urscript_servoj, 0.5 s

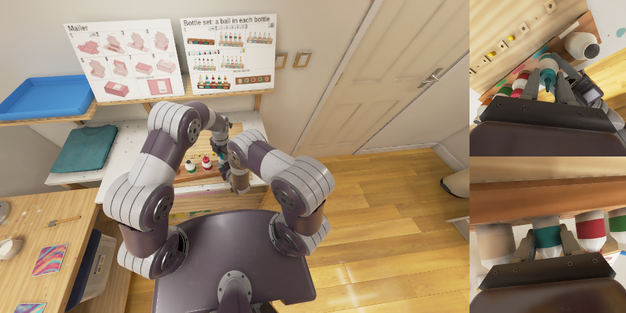R joints -31 25 70 91 12 -66 1, 447 -5 84, 83 28 -48, -32 95 0, 48. L joints -26 29 31 80 0 40 163, 450 -4 148, 0 0 -100, -69 -73 0, 31. Torso joints 793. Base. Camera 12 -9 806, 54 -7 -84, -13 -99 0
servoj([-0.5477, 0.4292, 1.2135, 1.5811, 0.2171, -1.1513, 0.0163]) # right
rq_move(126) # right
servoj([-0.4612, 0.4981, 0.5432, 1.3969, 0.0006, 0.6964, 2.8456]) # left
rq_move(170) # left
set_torso([0.793])
set_base([0.000, 0.000, 0.0000])

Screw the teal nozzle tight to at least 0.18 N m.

servoj([-0.5478, 0.4294, 1.2141, 1.5808, 0.2175, -1.1527, 0.0164]) # right
rq_move(153) # right
servoj([-0.4612, 0.5021, 0.5393, 1.3947, -0.0013, 0.7022, 1.7835]) # left
rq_move(196) # left
set_base([0.000, 0.000, -0.0002])
